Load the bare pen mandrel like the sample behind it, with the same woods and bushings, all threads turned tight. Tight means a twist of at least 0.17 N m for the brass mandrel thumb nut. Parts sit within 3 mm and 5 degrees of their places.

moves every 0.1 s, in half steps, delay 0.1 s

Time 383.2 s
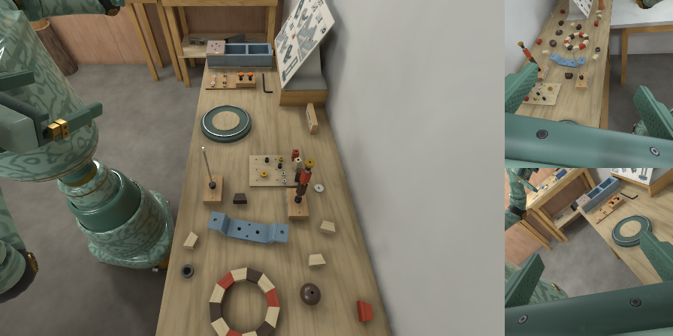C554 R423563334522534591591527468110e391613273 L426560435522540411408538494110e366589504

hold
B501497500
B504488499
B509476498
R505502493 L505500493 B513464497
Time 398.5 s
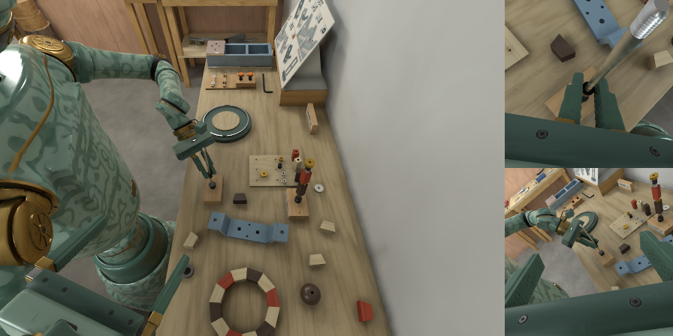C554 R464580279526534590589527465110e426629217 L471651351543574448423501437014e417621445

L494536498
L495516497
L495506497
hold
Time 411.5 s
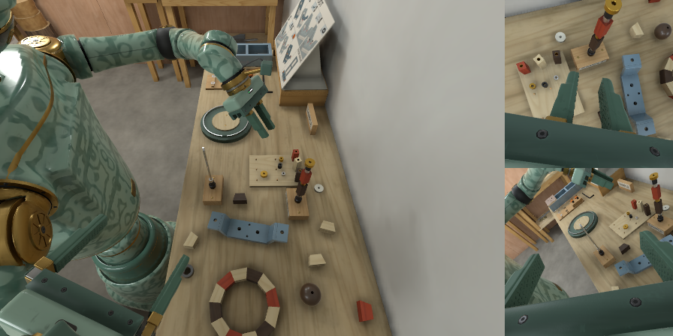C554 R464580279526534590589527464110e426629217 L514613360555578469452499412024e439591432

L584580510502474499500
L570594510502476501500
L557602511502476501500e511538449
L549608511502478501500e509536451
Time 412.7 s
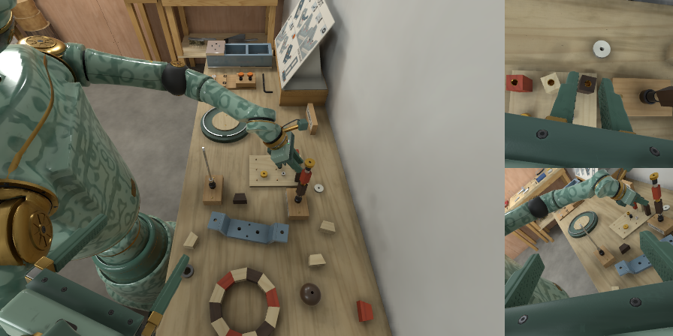C554 R464580279526534590589527465110e426629217 L540654363560580490485499401024e445605407

L507516498
L514532495
L510540494
L503536497
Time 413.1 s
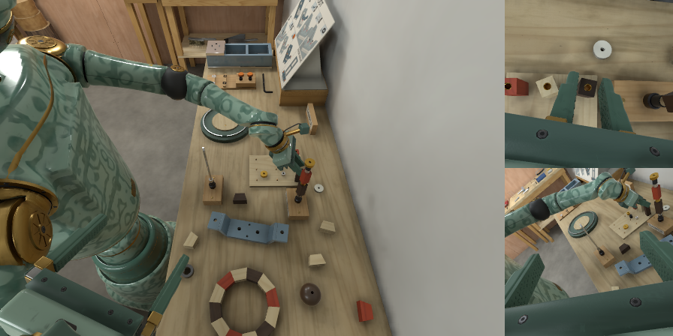C554 R464580279526534590589527464110e426629217 L541659363560580490485500401024e445606404

L498524501
hold
hold
hold
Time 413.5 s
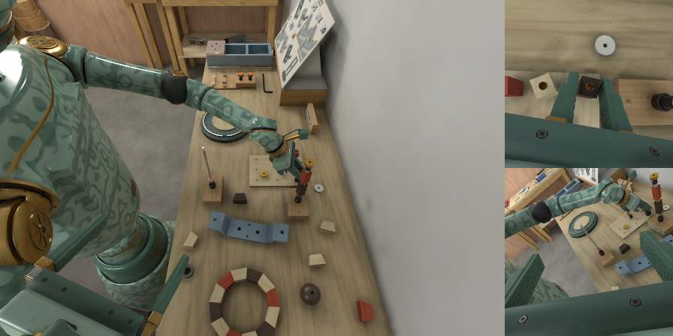C554 R464580279526534590589527465110e426629217 L541663363560580490485500401024e445609401

L500498500500500500495
hold
L500498500500500500495
hold
L500500500500500500495
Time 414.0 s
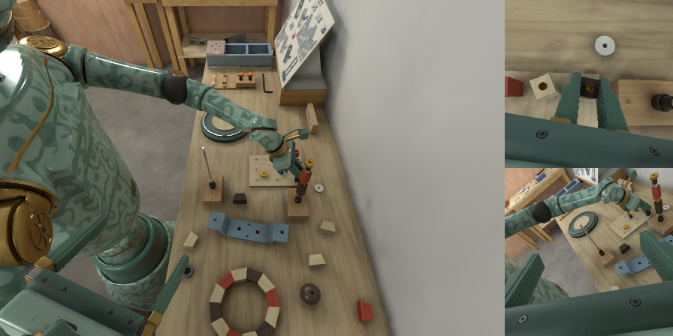C554 R464580279526534590589527465110e426629217 L541663363560580491485500401019e445609401

hold
L498486499
L498464499
L496434501500502500500
L487408501500506500500
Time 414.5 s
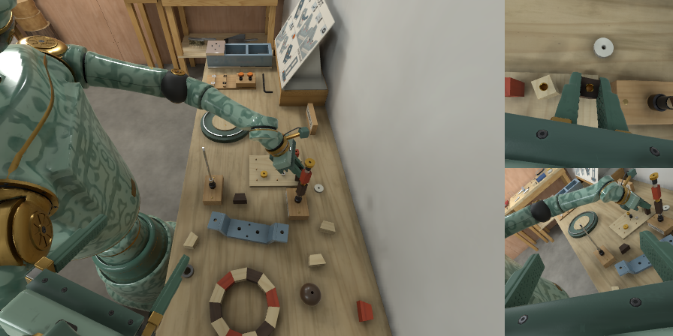C554 R464580279525534590589527465110e426629217 L541660363560580491485500401019e445607402

L479392501500510500500
L469388498500514500500
L461390498499516502500
L455392497499518502500
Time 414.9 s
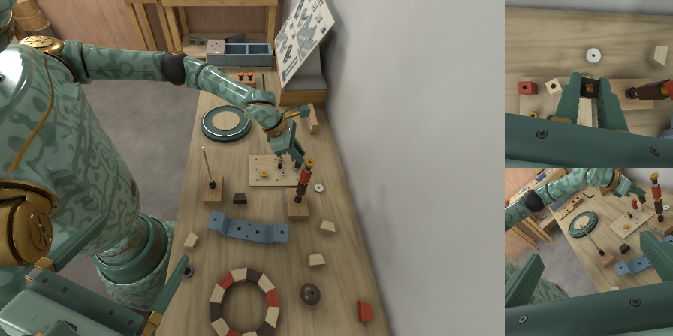C554 R464580279525534591589527465110e426629217 L538639362560579487479500402019e446597412

L449394497499520502500
L443396497499522502500
L432404499499524502500
L419416499500524500500
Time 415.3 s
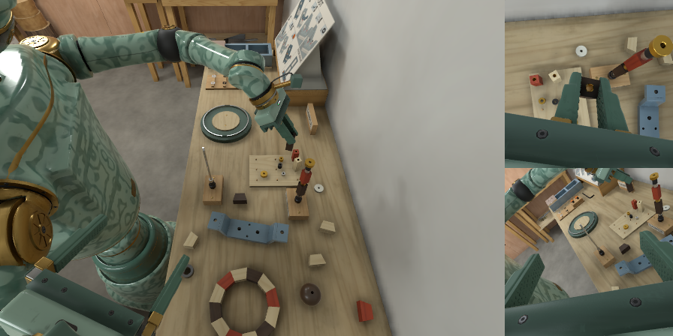C554 R464580279525534591589527465110e426629217 L527618362557580479465500406019e444585422

L405434500500526500500
L392452501499526502500
L386472501499526504500
L384488502499524502500e460508558
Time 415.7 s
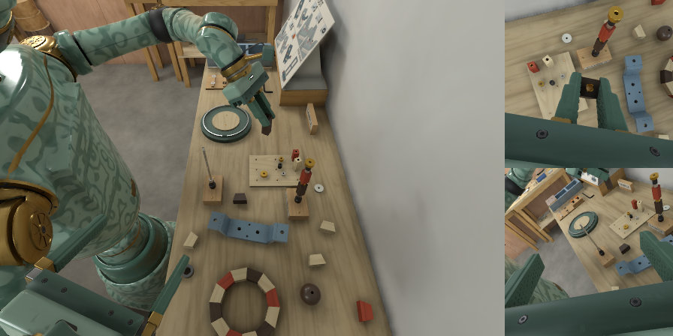C554 R464580279525534591589527465110e426629217 L509603362553579469449500414019e437579435

L381498504499524502500
L379504503499524502500
L378508501499524502500
L379508497499524502500
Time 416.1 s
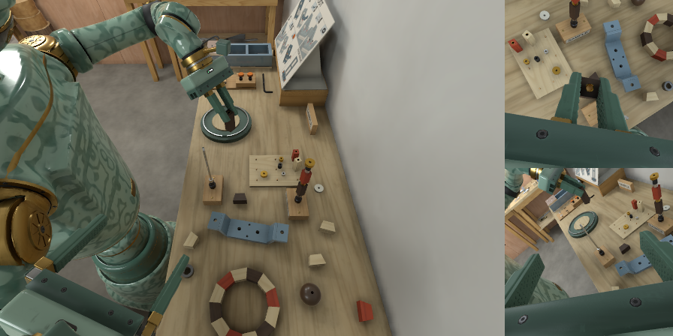C554 R464580279525534591590527465110e426629217 L485602363547579461436500423019e428580446

L404510487499524502500
L447512474499520502500
L482510473499514502500
L496506482
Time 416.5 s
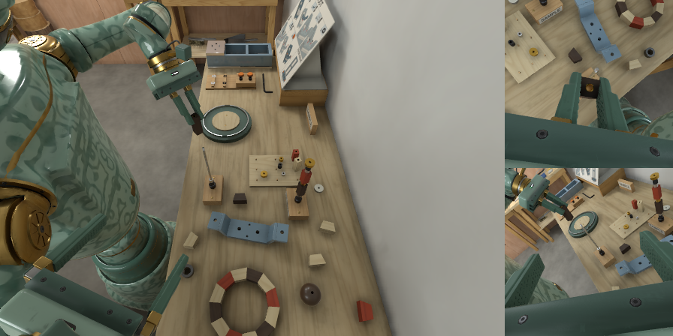C554 R463580279525534590589527465110e426629217 L466604360540579454425500434019e423582452

hold
hold
hold
L510500484
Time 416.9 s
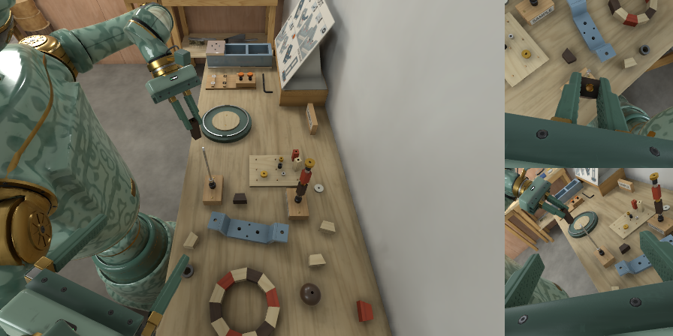C554 R464580279526534590589527465110e426629217 L465605358538580453423500436019e425583450

L518502470
L521508466
L518510472
L508512484
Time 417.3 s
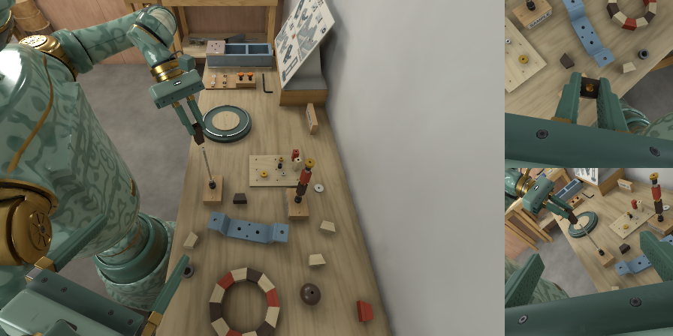C554 R464580279526534590589527464110e426629217 L468606353538580453423500436019e429583446

L503514495
L500516500
L498522501
L498540501
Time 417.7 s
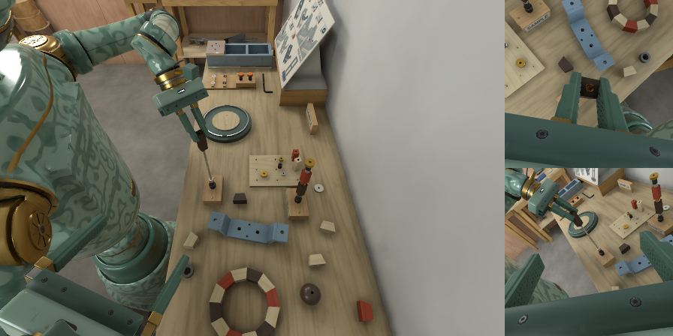C554 R464580279526534590589527465110e426629217 L470609351538580453423500436019e430585445

L498562501
L498574499
L496578499
L496578499
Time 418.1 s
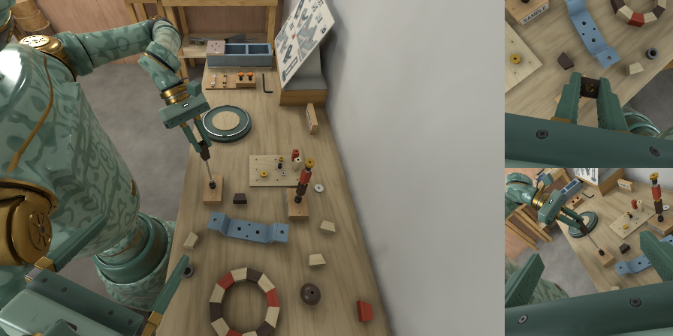C554 R464580279526534590589527465110e426629217 L470621351539579453423500436019e429592445

L496578501
L496576501499502502500
L496572499
L496554499
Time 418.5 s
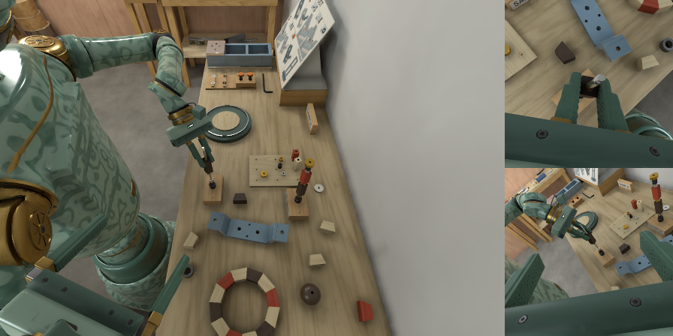C554 R464580279526534590589527465110e426629217 L470637352539579453423500436019e426602446

L496534499
L496516499
hold
L496500499
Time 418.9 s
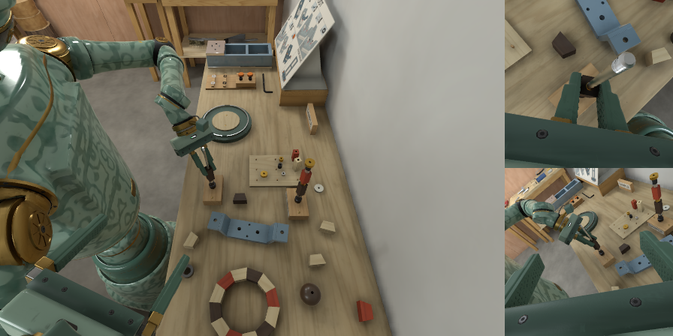C554 R464580279525534590589527465110e426629217 L470645352539579453423500437019e425607446

hold
L496500499499500502510
hold
hold
hold
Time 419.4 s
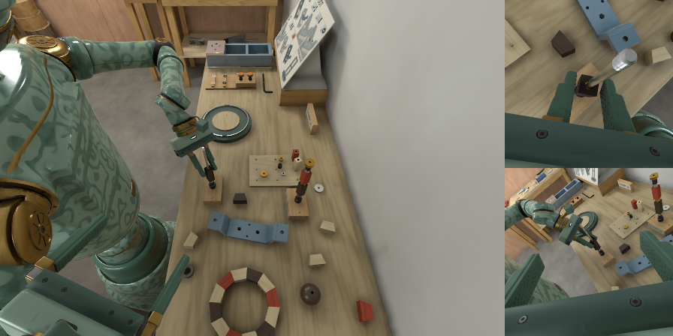C554 R464580279526534590589527465110e426629217 L470646352538580453423500437029e425607446

L500494500
L500472500
L500446500
L499420502
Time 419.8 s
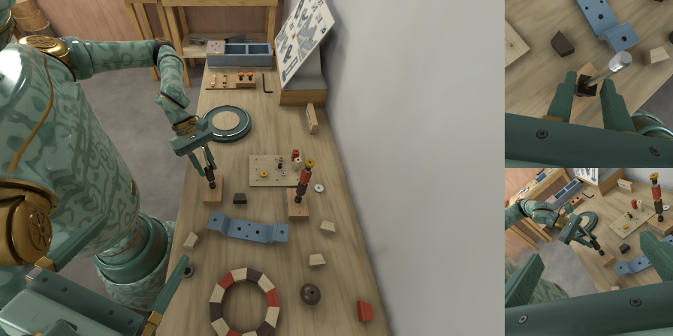C554 R464580279526534590589527465110e426629217 L470644351538580453423499437029e425606446

L496402507
L487392517
L487392526500498500500
L507406535502488501500
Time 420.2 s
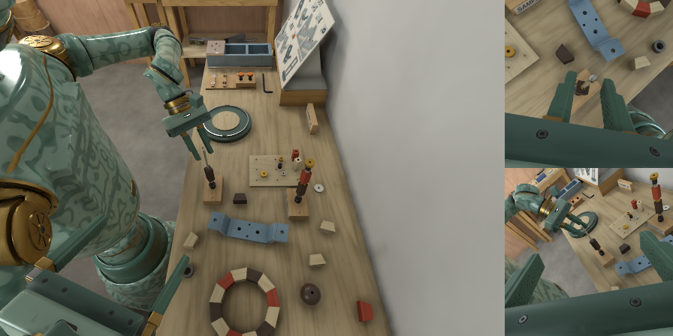C554 R464580279525534591589527465110e426629217 L468624353538580453423499437029e427595447

L537426541503478503500
L567458543504470507500
L588484542504464507500
L597500540505460505500
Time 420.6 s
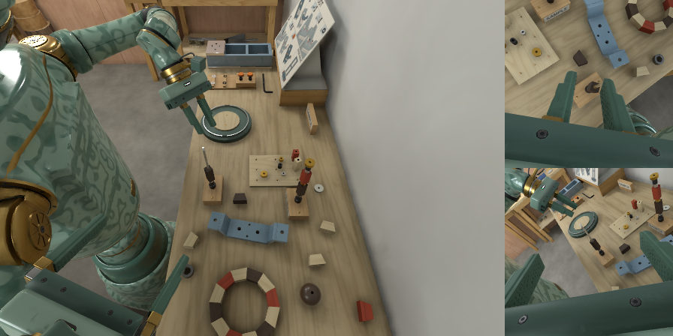C554 R464580279526534590589527465110e426629217 L475609361542581460432499427029e427584449

L599504540507460506500
L599508540507460506500
L598516542505460505500
L598534544505464503500
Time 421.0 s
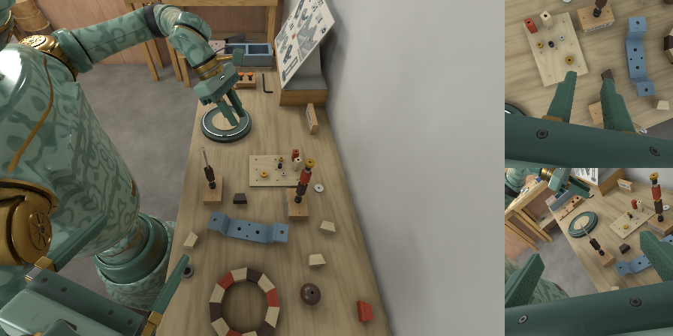C554 R464580279526534590589527464110e426629217 L495609369546585475455498411029e432580443

L592554543505470503500
L579576539503478503500
L565590536502486501500
L552602530
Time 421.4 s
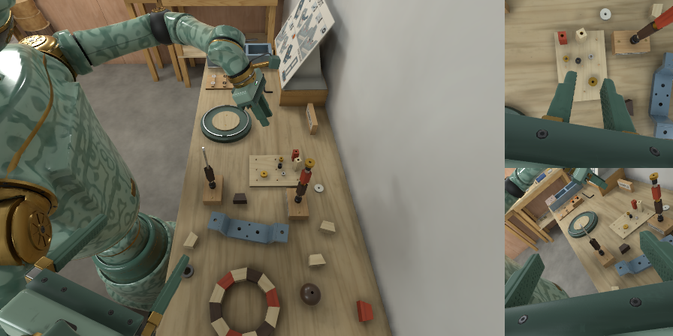C554 R464580279526534590589527464110e426629217 L514619378547587487475499403029e437583435

L543608526
L538612522
L530608518
L519590513
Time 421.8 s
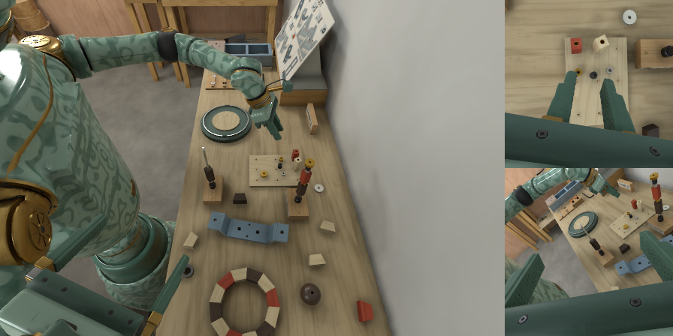C554 R464580279526534590589527464110e426629217 L524641383547588489478499402029e438595431

L507564506
L500536500
hold
hold
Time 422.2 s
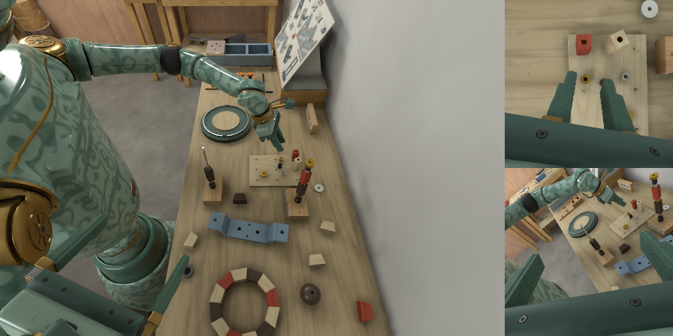C554 R464580279526534590589527464110e426629217 L526655385547587489478499402029e438603429

hold
L506520500500500500495
L513540497
L516556494
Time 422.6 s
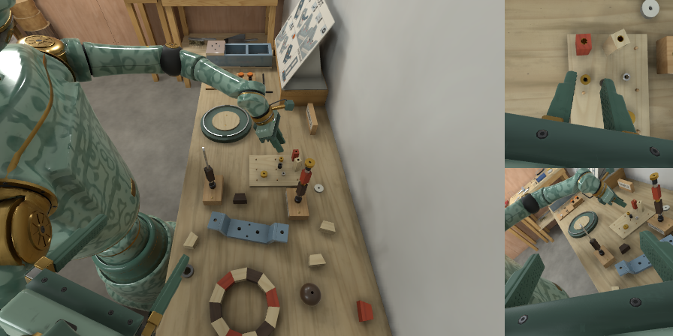C554 R464580279526534590589527465110e426629217 L527656385547587489478499402024e438604428

L514562495
L507554498
L502540501
L498520499501500498497
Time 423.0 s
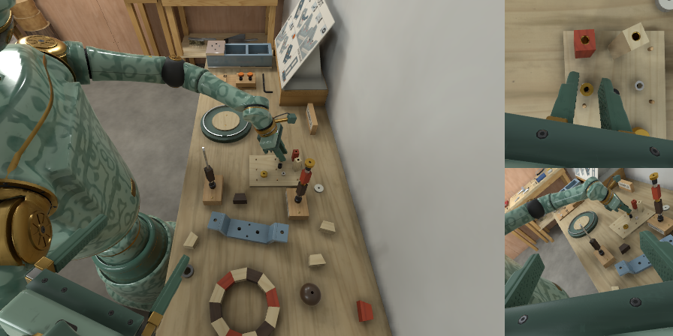C554 R464580279526534590589527464110e426629217 L530668384547588489478499402024e439610422

hold
hold
L500500500
hold
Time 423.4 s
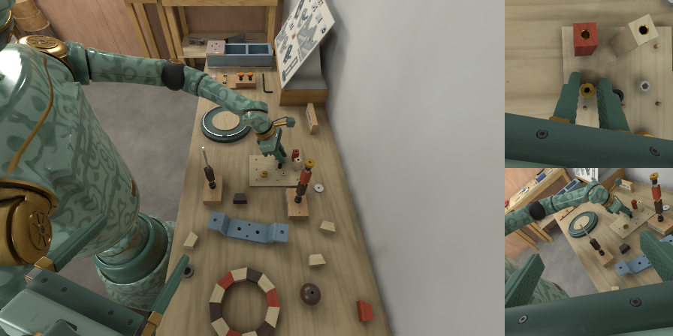C554 R464580279526534590589527465110e426629217 L530671384548587489478500402021e439611421

hold
hold
L498498499500500500495
hold
L499498502500500500495
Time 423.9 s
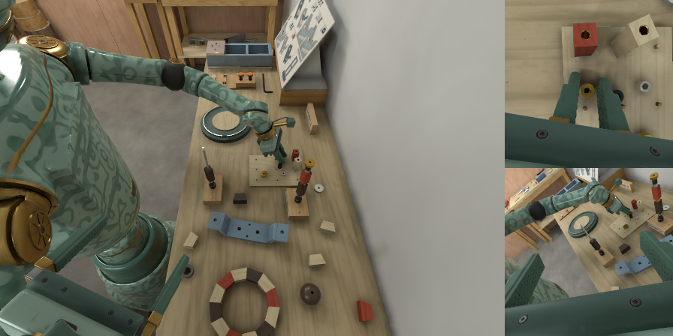C554 R464580279526534590589527465110e426629217 L530671384548587489478500402016e439611421

hold
L500486500500500500495
L498466499
L496436499500500500504
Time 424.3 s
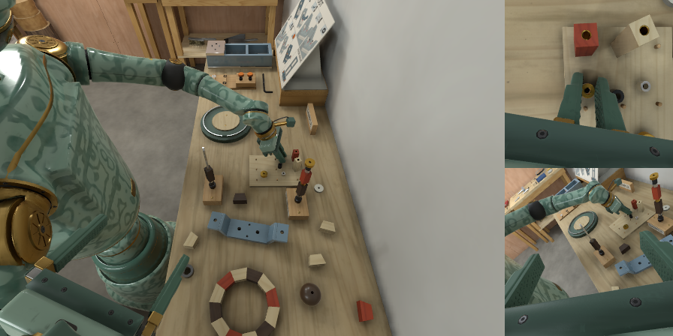C554 R464580279525534590589527465110e426629217 L530670384548587489478500402015e439611422

L491410496
L483394493
L474392489
L468390487
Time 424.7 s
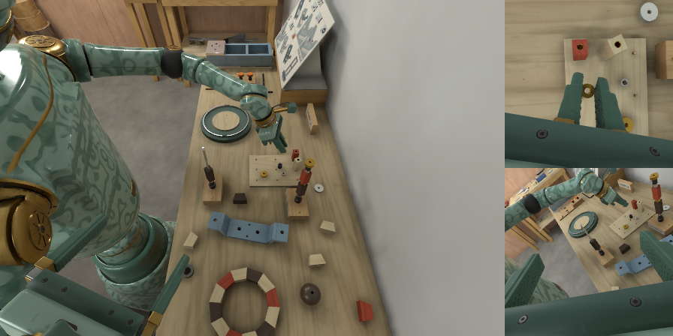C554 R464580279525534591589527465110e426629217 L528654383548587489478500402015e439602427

L465392485
L459394483499502502500
L453396481499504502500
L443402479499508502500
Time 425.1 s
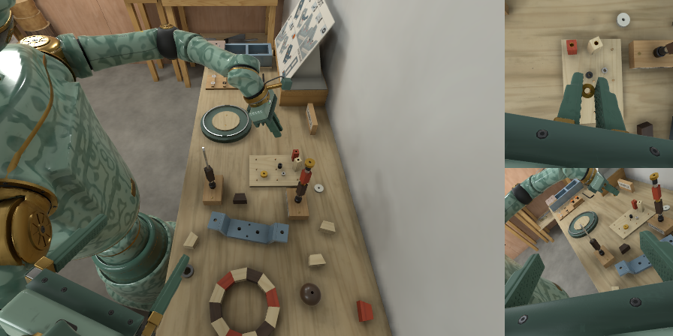C554 R464580279525534591589527465110e426629217 L521632380548587489477500403015e438589433

L430412475499514502500
L417430470499522502500
L405450469500530500500
L397472467499534502500
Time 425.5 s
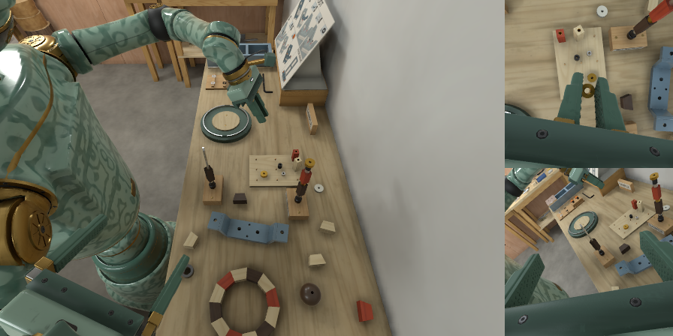C554 R464580279525534591589527465110e426629217 L507614375546587484468500405015e435579438

L395492466499538502500
L395502466499540502500e475516533
L393506468499540502500
L398506465499540502500
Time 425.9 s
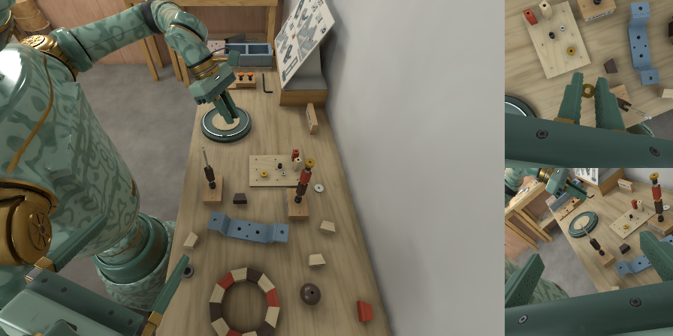C554 R464580279525534591589527465110e426629217 L486610369541587473445501417015e429579446

L407508461499540502500
L433510457499534502500
L468512456499526502500
L495508465499516502500
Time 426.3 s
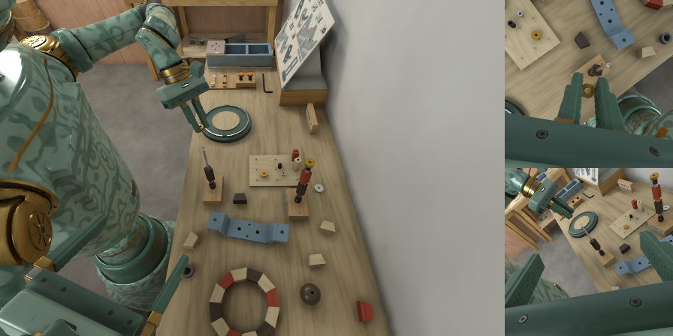C554 R464580279525534590589527465110e426629217 L467612361533587464425501434015e427581448

L503504482
hold
hold
hold
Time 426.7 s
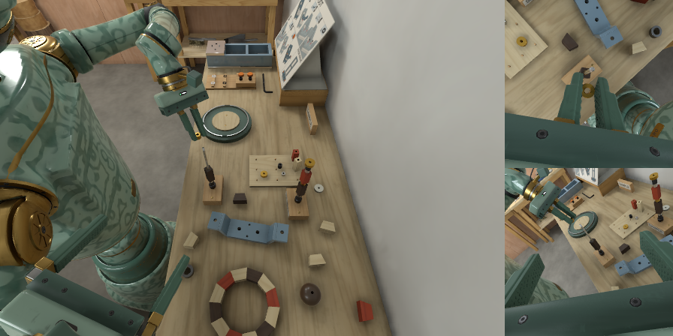C554 R464580279526534590589527465110e426629217 L467614357529588461421500439015e430582445

L508502484
L516504469
L517510467
L512514478
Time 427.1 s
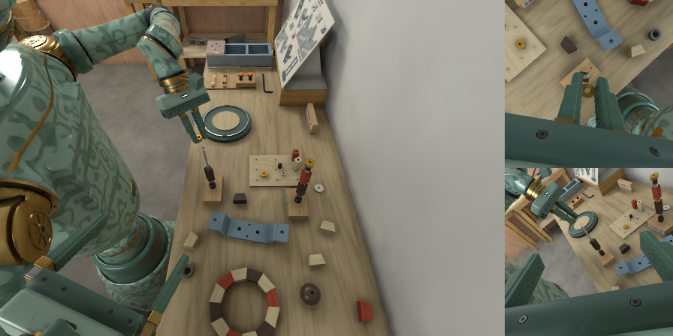C554 R464580279526534590589527464110e426629217 L468614354529588462421500439015e432582443

L504516491
L501516498
L498520499
L498530499
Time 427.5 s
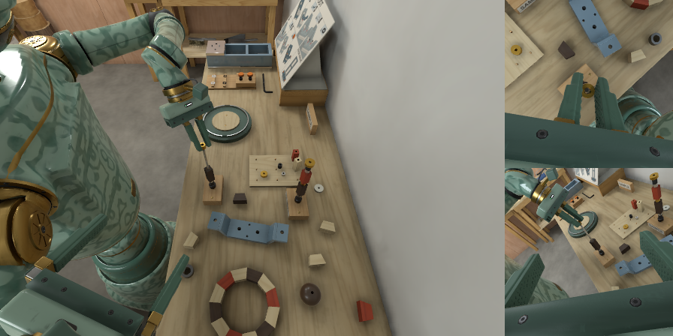C554 R464580279526534590589527465110e426629217 L470617351529587461421500439015e434583440

L498550501
L498570501
L496576501
L496574499500502500500
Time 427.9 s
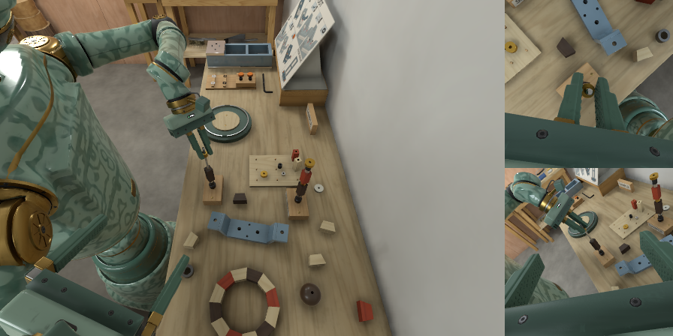C554 R464580279526534590589527465110e426629217 L470627351530587461421500439015e433589441

L496554499
L496536499
L496516499499500502500
hold
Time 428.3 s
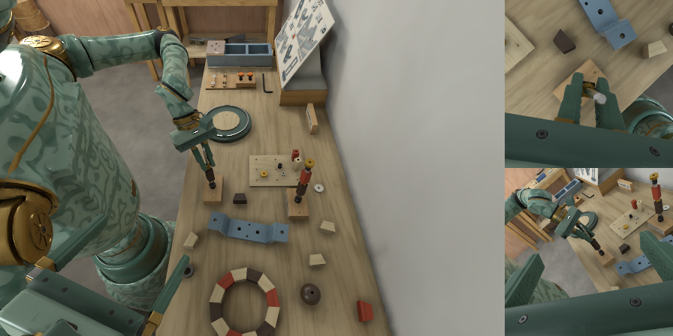C554 R464580279525534590589527465110e426629217 L470639351530587461420500440015e432597441

hold
hold
L496500499500500500512
hold
hold
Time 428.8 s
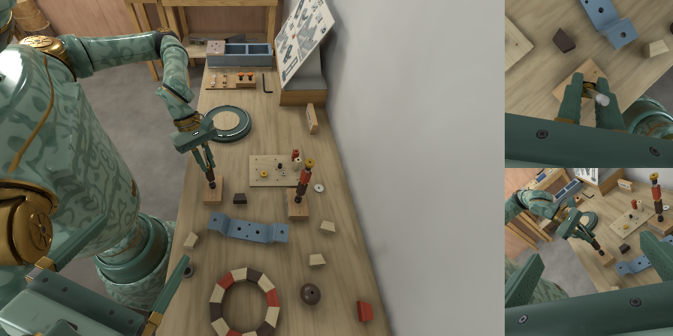C554 R464580279525534590589527465110e426629217 L470640351530587461420500439017e432597441

hold
L500484500
L501460502
L499432504
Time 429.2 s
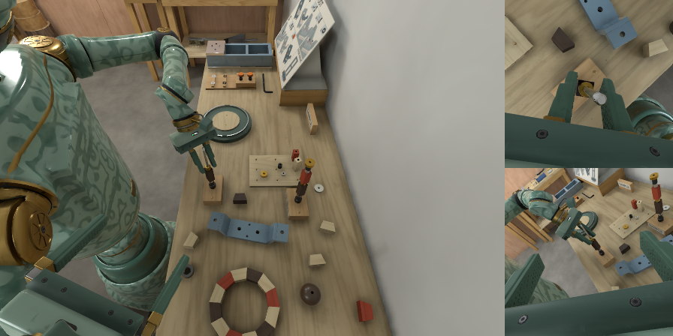C554 R464580279526534590589527465110e426629217 L470639351530587461420500439027e432597441

L496408507
L492396516500498500500
L490394530500496500500
L514414541500488500500
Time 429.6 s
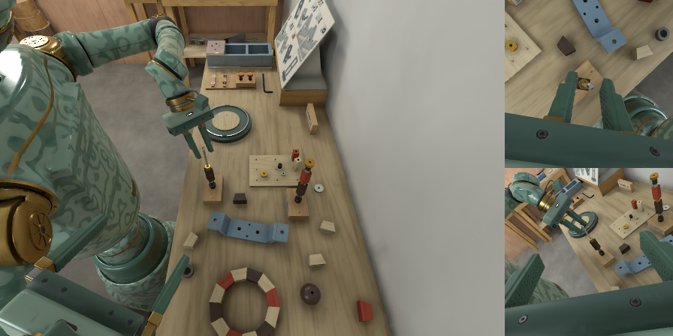C554 R464580279525534590589527465110e426629217 L469622352530587461421500439027e432586442

L556446546499474498500
L592476543497464495500
L605494540497460495500
L608500539497460495500
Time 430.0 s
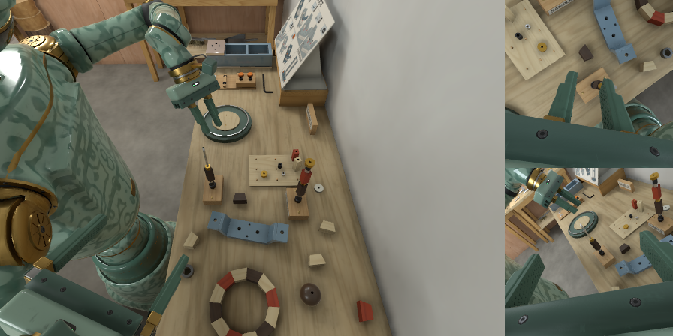C554 R464580279526534590589527465110e426629217 L479609361537586465432500427027e430579445

L610500539498458493500
L608504539498460493500
L608512539498460493500
L605526540500460494500
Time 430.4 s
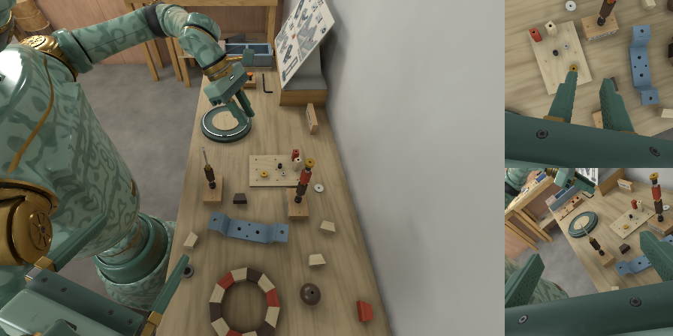C554 R464580279526534590589527464110e426629217 L501609369548584476455500411027e433579440

L601546539500460494500
L590566536500464494500
L576582534500468494500
L564594531500472492500
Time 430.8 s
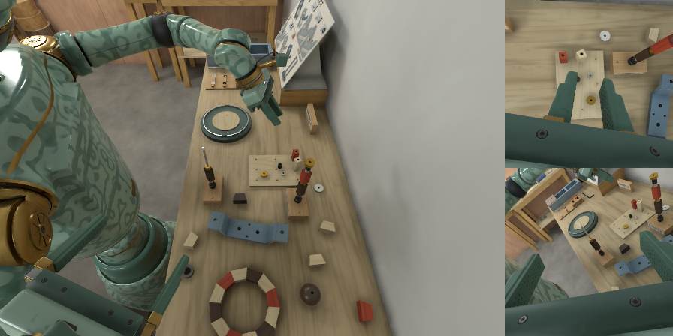C554 R464580279526534590589527464110e426629217 L521618377555583489481499402027e439583432

L557602527500476494500
L548606523502478494500
L542608521502480494500
L531598516501484496500e508544463
